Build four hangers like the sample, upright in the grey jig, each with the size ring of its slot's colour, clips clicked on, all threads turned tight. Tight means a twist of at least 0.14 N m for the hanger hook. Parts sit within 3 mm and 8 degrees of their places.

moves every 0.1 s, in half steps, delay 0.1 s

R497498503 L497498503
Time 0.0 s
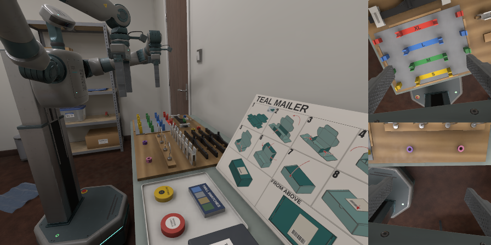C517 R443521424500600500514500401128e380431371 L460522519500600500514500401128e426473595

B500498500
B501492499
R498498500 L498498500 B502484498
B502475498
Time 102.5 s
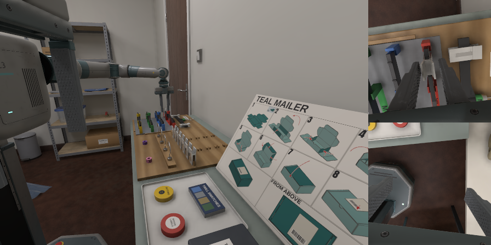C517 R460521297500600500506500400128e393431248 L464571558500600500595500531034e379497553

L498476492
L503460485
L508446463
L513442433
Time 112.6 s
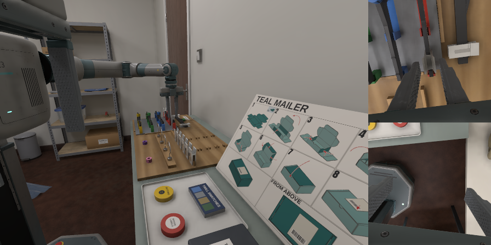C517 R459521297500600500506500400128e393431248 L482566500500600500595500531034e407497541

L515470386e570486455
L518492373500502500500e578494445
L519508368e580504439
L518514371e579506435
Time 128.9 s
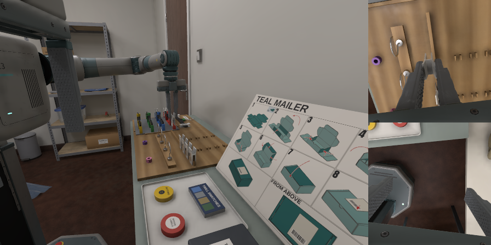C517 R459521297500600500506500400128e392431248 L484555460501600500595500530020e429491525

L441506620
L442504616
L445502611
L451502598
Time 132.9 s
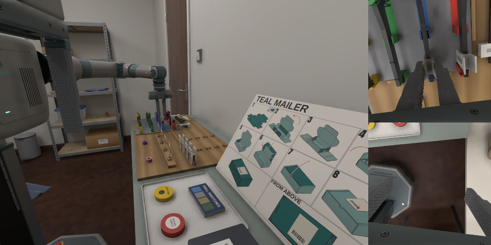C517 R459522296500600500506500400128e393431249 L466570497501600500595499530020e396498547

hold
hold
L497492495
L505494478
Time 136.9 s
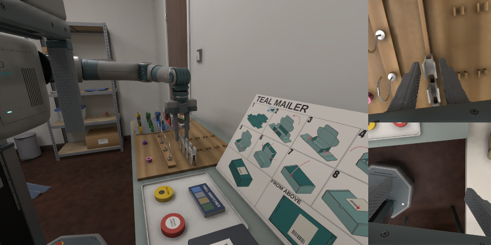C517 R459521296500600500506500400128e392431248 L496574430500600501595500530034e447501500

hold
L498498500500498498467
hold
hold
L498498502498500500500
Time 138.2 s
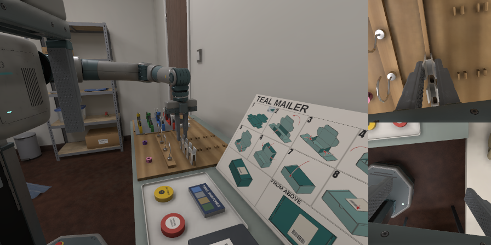C517 R459521296500600500506500400128e392431248 L496574430500600500595500531020e447501500

L494424508
L488404517
L475398543
L460404569
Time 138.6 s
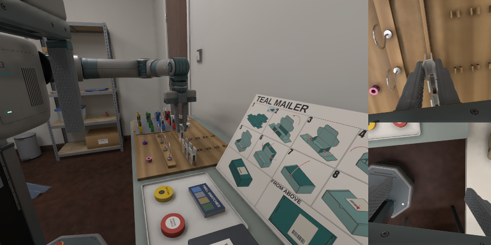C517 R459521296500600500506500400128e392431248 L495562432501600500595499531020e447496501

L448430596e443460583
L438454613
L434478622
L432490624
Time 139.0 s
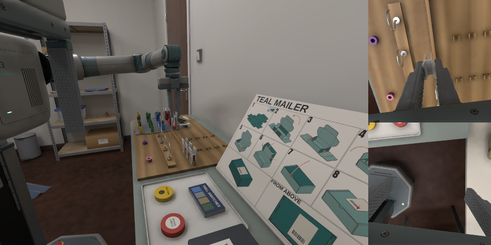C517 R459521296500600500506500400128e392431248 L487551447501600500595499531020e438489514

L432498624
L432500624
L432500624
L432498624
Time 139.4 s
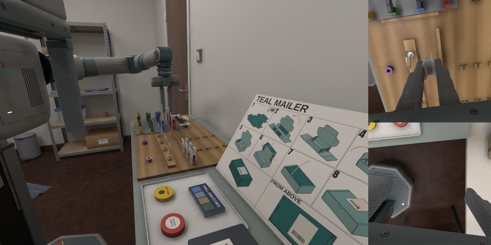C517 R459521297500600500506500400128e392431248 L476550468501600500595499530020e422490530

L432498624e389498571
L432498622
L432498622
L432500622
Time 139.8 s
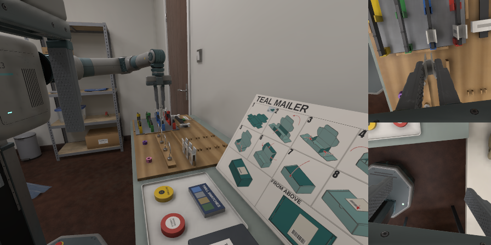C517 R459521297500600500506500400128e392431248 L465550489501600500595500531020e403490543

L432500624
L432500624
L432498624
L432498622
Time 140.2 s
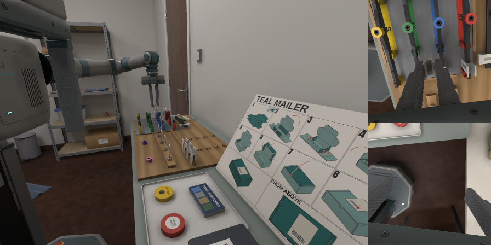C517 R459521297500600500506500400128e392431248 L454550509501600499595500530020e383492552

L434498622
L434498622
L435502620
L438508613
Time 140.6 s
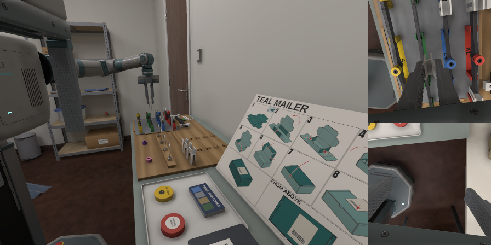C517 R459521297500600500506500400128e393431248 L443550530500600499595500530020e364493555

L445516599
L455522580
L469526554
L480526531
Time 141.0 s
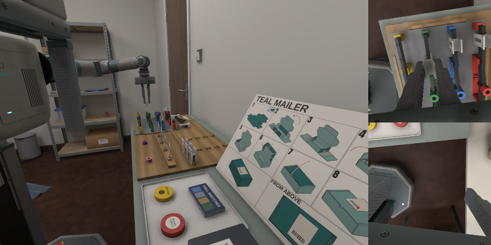C517 R459521297500600500506500400128e393431248 L434554546500600499595500531020e351494556

L491518512
hold
L498502498
hold
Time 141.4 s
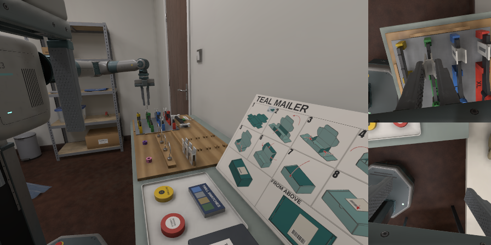C517 R459521297500600500506500400128e393431249 L433557549500600500595500531020e348494556

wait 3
L499496496
L501496494
hold
hold
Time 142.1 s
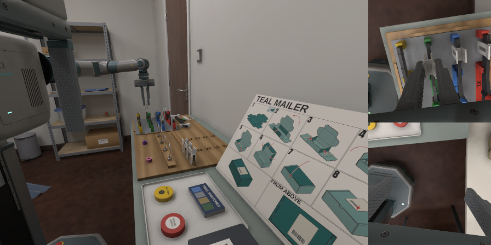C517 R459521297500600500506500400128e393431249 L433557549500600500595500531020e348494556

L498498498
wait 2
L498504500
L498512500
L500520500
L500524498
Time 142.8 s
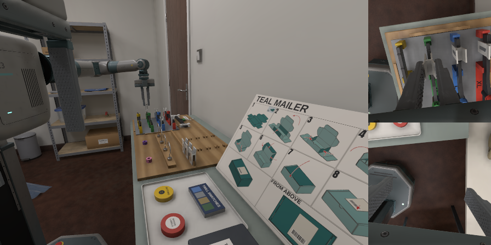C517 R459521297500600500506500400128e393431249 L433558549500600500595500531020e348494556

L500530498
L498538498
L498542498
L496540499
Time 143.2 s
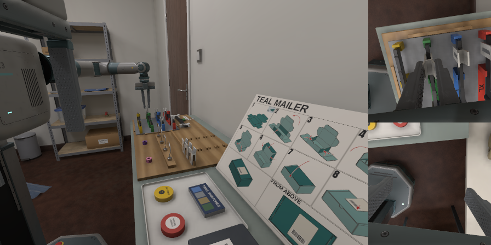C517 R459521297500600500506500400128e393431249 L433563549500600500595500531020e348494556

L498532498
L498526498
L498522498
L496520501
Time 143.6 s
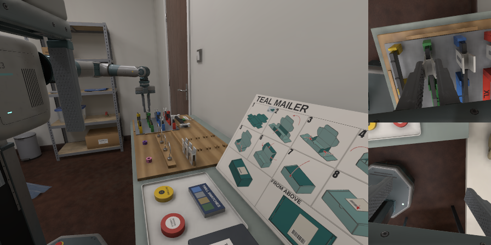C517 R459521297500600500506500400128e393431249 L433569549500600500595500531020e348495556

L494524501
L495530503
L495530503
L495530503
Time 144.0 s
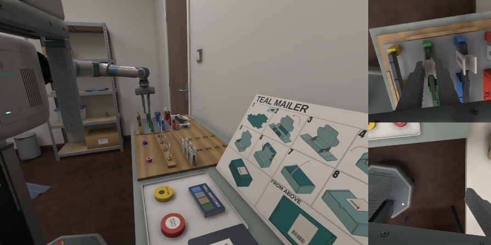C517 R459521296500600500506500400128e393431249 L433570549501600500595499531020e348495556

hold
hold
L496516501
L498506498498500502514
L498502498
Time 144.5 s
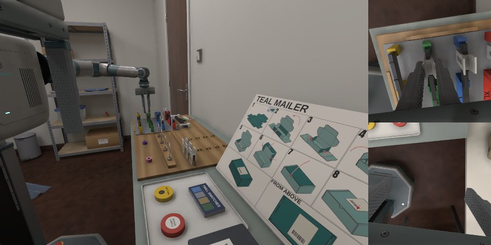C517 R459522296500600500506500400128e393431249 L433570549501600500595499531020e348495556

hold
hold
L495488497
L499476494
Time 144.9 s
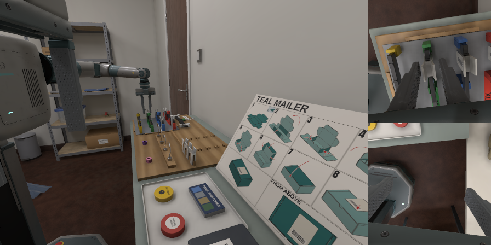C517 R459521297500600500506500400128e393431249 L433571549500600500595500531034e348495556

L504458489
L515440468
L528432442
L542442413
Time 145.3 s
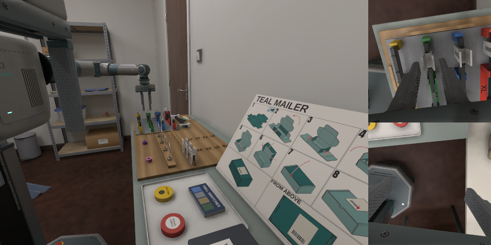C517 R459521297500600500506500400128e393431249 L434564546500600500595500531034e349494556

L553460391e580496498
Re504494501 L559480380e595494495
L562494375e604496488
L562502375e609498483
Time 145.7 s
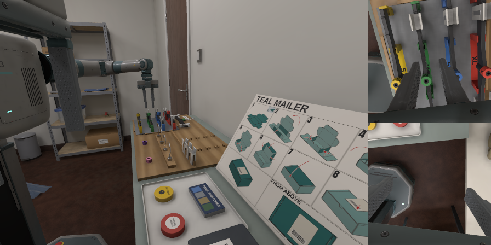C517 R459521297500600500506500400128e393430249 L443558529500600500595500531034e360494556

L561504373e614500480
L561504373e617498473
L559506374e620496466
L562506375
